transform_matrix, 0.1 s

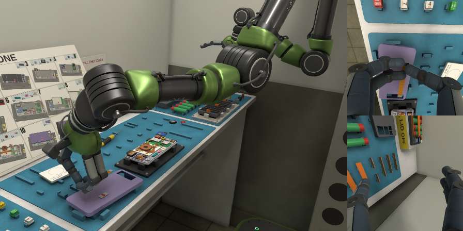R 502 -218 178, 76 0 -64, 64 0 76, 126, tips 0 -75 146, 12 74 147, -12 74 147. L 360 726 53, 6 0 -100, 100 -3 6, 0, tips 0 8 129, 12 -9 131, -12 -5 129. Base. Camera -71 1110 425, 47 -81 -35, -86 -52 6
right matrix: 0.002 0.644 0.765 0.502 1.000 0.000 -0.003 -0.218 -0.002 0.765 -0.644 0.178; gripper: 0.126; thumb: 0.000 -0.075 0.146; index: 0.012 0.074 0.147; middle: -0.012 0.074 0.147
left matrix: 0.035 0.997 0.062 0.360 0.999 -0.034 -0.004 0.726 -0.002 0.063 -0.998 0.053; gripper: 0.000; thumb: 0.000 0.008 0.129; index: 0.012 -0.009 0.131; middle: -0.012 -0.005 0.129
base: 0.000 0.000 0.000

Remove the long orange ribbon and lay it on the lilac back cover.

right matrix: 0.003 0.644 0.765 0.502 1.000 0.000 -0.003 -0.219 -0.002 0.765 -0.644 0.178; thumb: 0.000 -0.076 0.146
left matrix: 0.034 0.997 0.063 0.361 0.999 -0.035 0.003 0.729 0.005 0.063 -0.998 0.039; thumb: 0.000 0.005 0.127; index: 0.012 -0.003 0.128; middle: -0.012 -0.004 0.129
